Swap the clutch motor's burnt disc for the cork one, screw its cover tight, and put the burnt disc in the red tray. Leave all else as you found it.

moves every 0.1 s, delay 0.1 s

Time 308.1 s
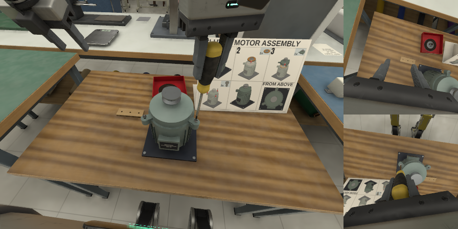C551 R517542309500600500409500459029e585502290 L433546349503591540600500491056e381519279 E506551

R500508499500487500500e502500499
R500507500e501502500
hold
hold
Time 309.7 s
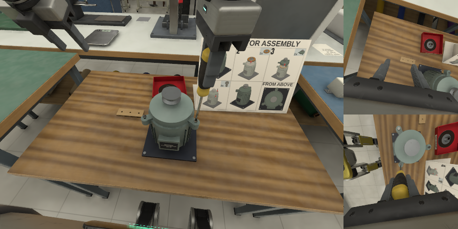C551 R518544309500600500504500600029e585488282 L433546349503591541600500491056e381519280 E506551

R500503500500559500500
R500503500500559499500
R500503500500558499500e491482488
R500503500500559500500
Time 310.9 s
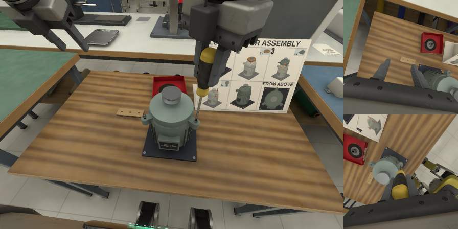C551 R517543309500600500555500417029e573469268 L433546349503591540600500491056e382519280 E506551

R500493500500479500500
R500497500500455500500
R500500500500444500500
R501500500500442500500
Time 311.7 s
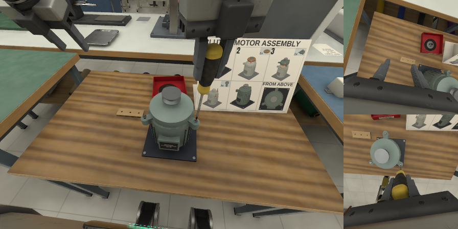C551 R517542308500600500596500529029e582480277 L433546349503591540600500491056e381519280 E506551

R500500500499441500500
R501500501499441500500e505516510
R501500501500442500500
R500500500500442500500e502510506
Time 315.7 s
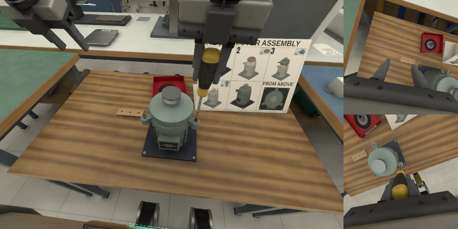C551 R517544309500600500588500452029e575470269 L433546349503591540600500491056e381519280 E506551

R499502500500556499500e493494495
R500498500500536500500e500500500
R500493500500510500500
R500493500500479500500
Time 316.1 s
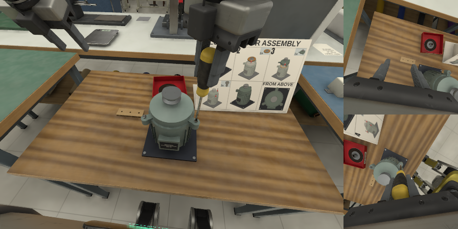C551 R517542308500600500553500415029e573469267 L433546349503591540600500491056e381519280 E506551

R500497500500455500500
R501500501499444500500
R501500500500442500500
R500500500500441501500
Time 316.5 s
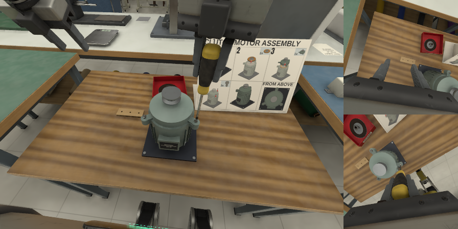C551 R517542309500600500594499465029e578473272 L433546349503591540600500491056e381519280 E506551

R500500500500441500500
R500500500500442500500e508516512
R500500500500442500500
R501500500500442500500
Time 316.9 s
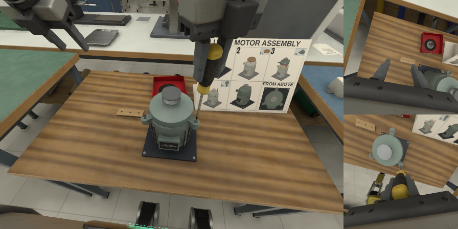C551 R517542308500600500587500549029e583481278 L433546349503591540600500491056e381519279 E506551

R501500500500441500500e505515510
R500500500499441500500
R500500500499442500500e502511507
R500500501500442500500
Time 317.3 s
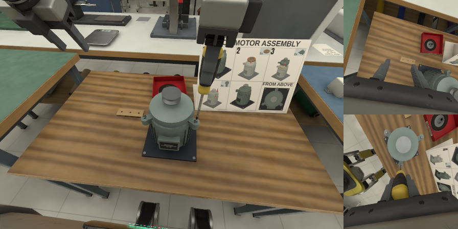C551 R518542309500600500508500600029e585489283 L433546349503591540600500491056e381519280 E506551

R500500501500441500500e502512507
R500500500500441500500
R499500500500441500500
R500500500500441500500e500514508
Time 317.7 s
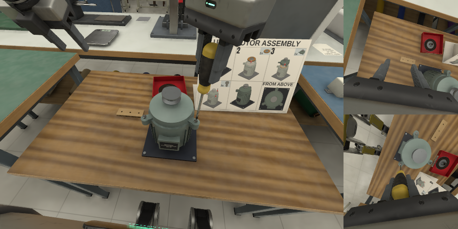C551 R518542309500600500428500570029e586495287 L433546349503591540600500491056e381519280 E506551

R499500500499442500500
R499500500499442500500
R500500500500441500500e499512506
R500500500500441500500
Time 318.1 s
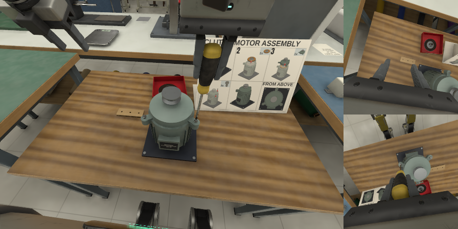C551 R517542309500600500400500501029e585500289 L433546349503591540600500491056e381519280 E506551

R499501500500445500500
R499505500500466500500
R500509500500487500500
hold
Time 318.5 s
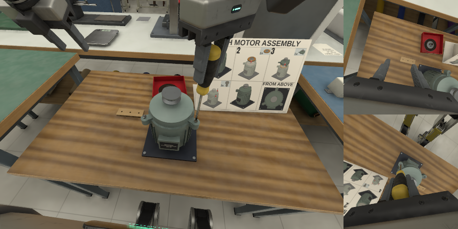C551 R517544309500600500419500441029e585506292 L433546349503591540600500491056e381519280 E506551

R500503500
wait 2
R500503500500525500500e502492496
R501503500500549500500
R501503500500558500500
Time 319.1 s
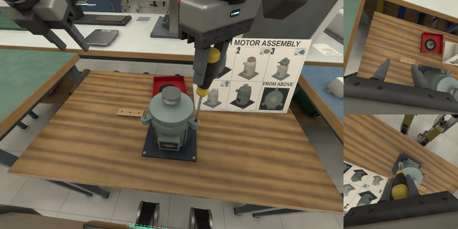C551 R517544309500600500412500452029e585504291 L433546349503591540600500491056e381519280 E506551

R501503500500559500500
R500503500500560500500e501486493
R500503500500560500500
R500503500500560500500
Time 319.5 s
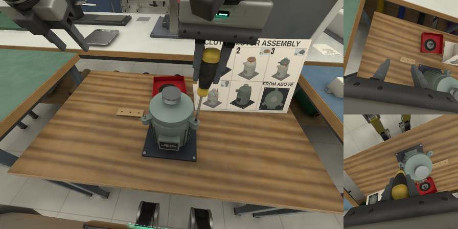C551 R517544309500600500406500535029e586499289 L433546349503591540600500491056e381519280 E506551

R501503500500559500500e500486492
R501503500500559500500
R500503500500560500500
R500503500500560500500e498485491
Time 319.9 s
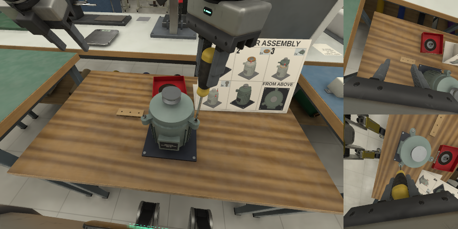C551 R518544309500600500466500594029e586493285 L433546349503591540600500491056e381519280 E506551

R500503500500560500500
R500503500500560500500
R500503500500560500500e495483490
R500503500500559500500
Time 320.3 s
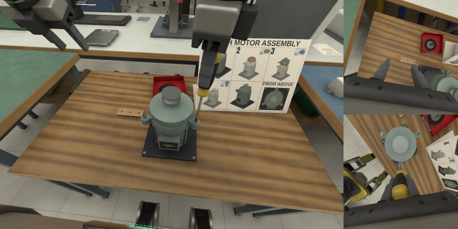C551 R518544309500600500551500586029e585487282 L433546349503591540600500491056e381519280 E506551

R499503500500559499500
R499503500500560499500e490482487
R500503500500560500500
R500503500500560500500
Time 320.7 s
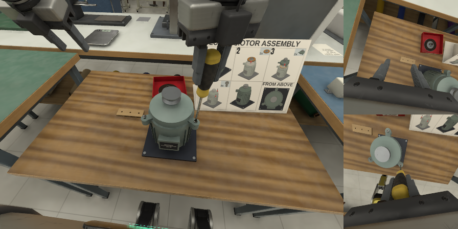C551 R517544309500600500598500517029e581480277 L433546349503591540600500491056e381519280 E506551

R500503500500560500500
R499503500500560499500e485481485
R499502500500555499500
R500498500500535500500
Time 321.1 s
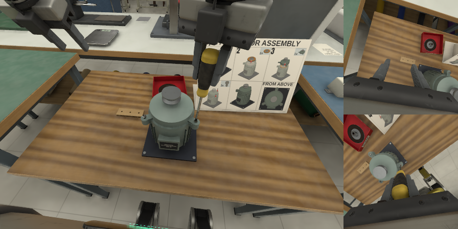C551 R517544309500600500570500428029e575471270 L433546349503591541600500491056e381519280 E506551

R501493500500510500500
R500493500500479500500
R500496500500455500500
R501500501500444500500
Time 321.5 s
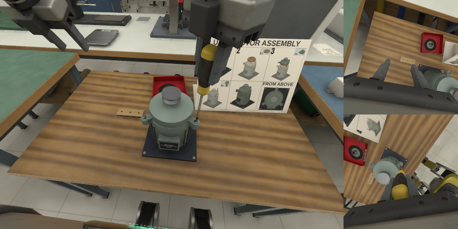C551 R517542308500600500572500431029e577472271 L433546349503591540600500491056e381519280 E506551

R501500501500442500500e511516513
R500500500500442500500
R500500500500441500500
R501500500500441500500
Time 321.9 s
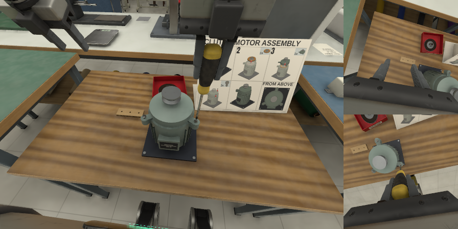C551 R517542309500600500600500499029e581478275 L433546349503591540600500491056e381519280 E506551

R500500500500442500500e507515511
R500500500500442500500
R500500500499441500500
R500500500499441500500e504515510
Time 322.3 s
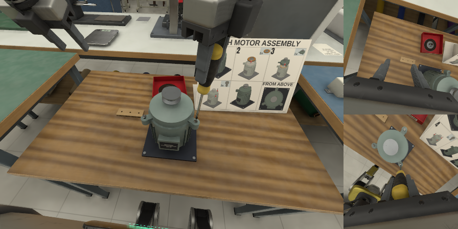C551 R518542309500600501565499576029e584485280 L433546349503591541600500491056e381519280 E506551

R500500501500442500500
R500500500500442500500
R500500500500441500500e502515508
R500500501500441500500
